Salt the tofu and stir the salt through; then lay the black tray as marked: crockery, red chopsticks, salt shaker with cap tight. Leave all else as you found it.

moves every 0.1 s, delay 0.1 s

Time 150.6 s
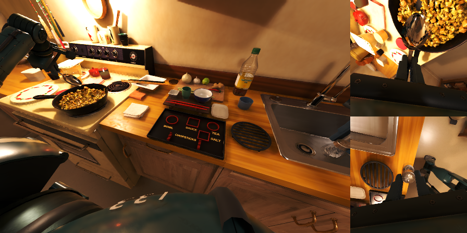C542 R601561294501600500508500400028e626510222 L361555389455579542492543410008e381540297 E520542

L518506487502489486500
L524507489502490486500
L530508491503490486500
L539510493503489485500
L548512496502489485500
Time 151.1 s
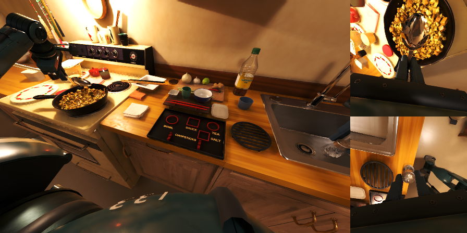C542 R601561294501600500508500400028e626510222 L374559383469587539522546414008e379540293 E520542

L553514498502490485500
L554514499503490486500
L553513498503489486500
L553512498502489485500e503503507
L553512499502490485500e505502508
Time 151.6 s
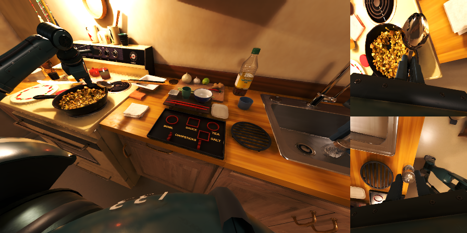C542 R601561294501600500508500400028e626510222 L403566381486591539551540424008e380542295 E520542

L554512499503490486500
L554513499503489486500
L553513499503489485500
L552512499503489485500
L553512499503489485500
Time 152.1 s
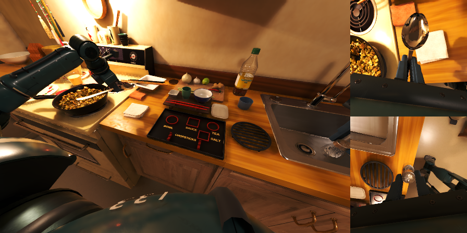C542 R601561294501600500508500400028e626510222 L432574380503591542574526438008e384545301 E520542

L553512499503490486500
L552512499503490486500
L549514500503489485500
L544517500503490486500e513511511
L534521500502493490500
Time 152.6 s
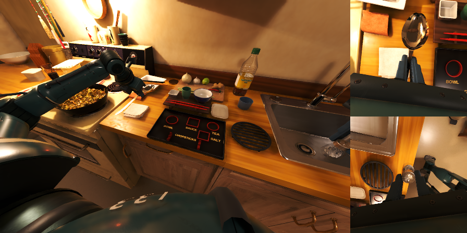C542 R601561294501600500508500400028e626510222 L457580380516586548588509454008e391552308 E520542

L523524499501496494500
L513529499
L505531500
L501533501
L500531501
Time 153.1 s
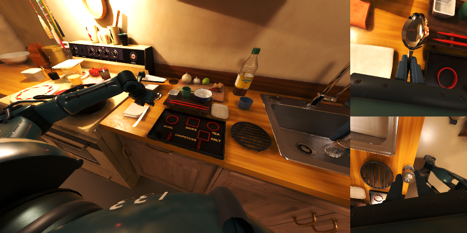C542 R601561294501600500508500400028e626510222 L469596379521583551592500461008e395558310 E520542

L500521500
L500511499
L500507500
L499506500
hold
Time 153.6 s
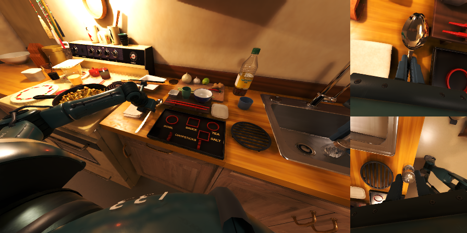C542 R601561294501600500508500400028e626510222 L469605380521583551592500461008e395561309 E520542

L500501500
hold
hold
L500500500501500499511
hold
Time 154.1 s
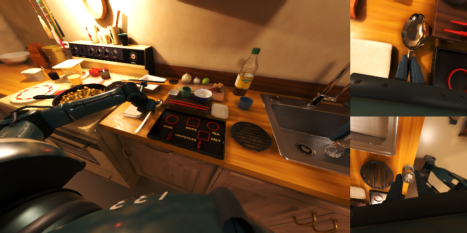C542 R601561294501600500508500400028e626510222 L469605379521584550592500461008e395561309 E520542

L500500501501500500500
hold
L500490500
L500471499
L500458499
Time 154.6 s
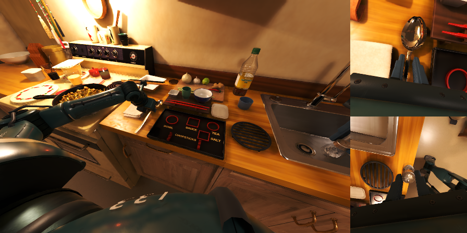C542 R601561294501600500508500400028e626510222 L469604380521583551592500461019e395561309 E520542

L501455499
L505458502499498500504
L513465506498494500500e519492519
L523476510496490500509
L532489514495485500500
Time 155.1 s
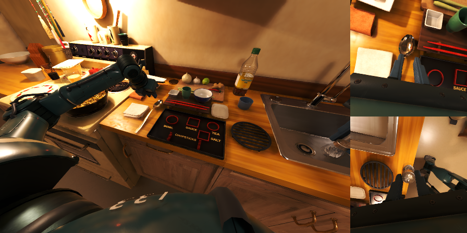C542 R601561294501600500508500400028e626509222 L473580381518584551594500466027e399555315 E520542

L537497516494483500510
L539499516494482500500
L539499516495482500510
L540499516495482500500
L540500516494482500509
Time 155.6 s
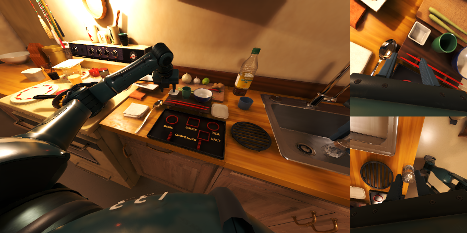C542 R601561294501600500508500400028e626509222 L493578390503589545600498498051e427555329 E520542

L540500517494482500500
L538499515495483500509
L533500513496486500500
L529500512497488500500
L520500508498491499500
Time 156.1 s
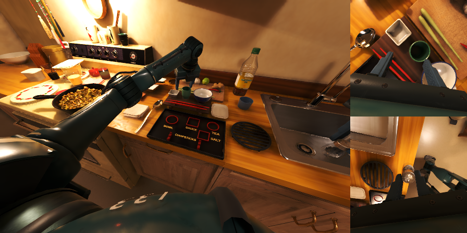C542 R601561294501600500508500400028e626509222 L512578398490593534596500529068e460546332 E520542

hold
L500500502
hold
hold
L500503506
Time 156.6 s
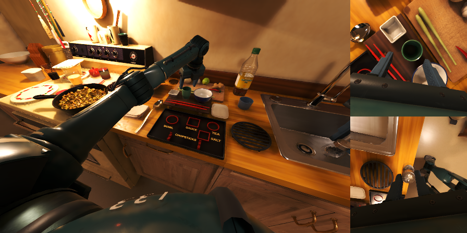C542 R601561294501600500508500400028e626510222 L516578400489594532594500535068e470542330 E520542

L500506512
L500507514499500500500
L500506514
L499508510
L499513504
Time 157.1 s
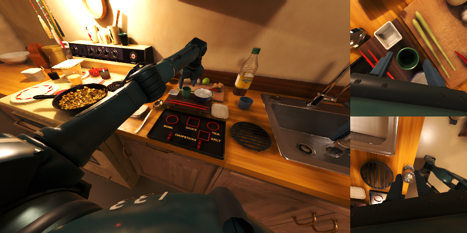C542 R601561294501600500508500400028e626509222 L516581406488594531594500535068e480537326 E520542

L499518502
L500519502
L501514501
L501507499
hold
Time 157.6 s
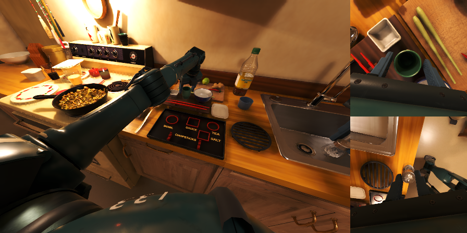C542 R601561294501600500508500400028e626510222 L516589406488594532594500534068e483539325 E520542

hold
L500499500500500500480
hold
hold
hold
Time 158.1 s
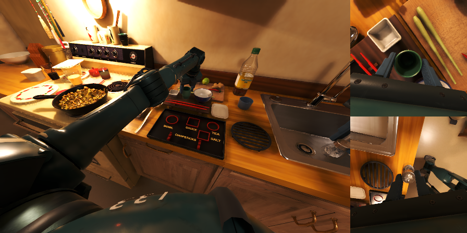C542 R601561294501600500508500400028e626510222 L515589406488594532594500535053e482540325 E520542

hold
hold
L500500500500500500494
hold
hold
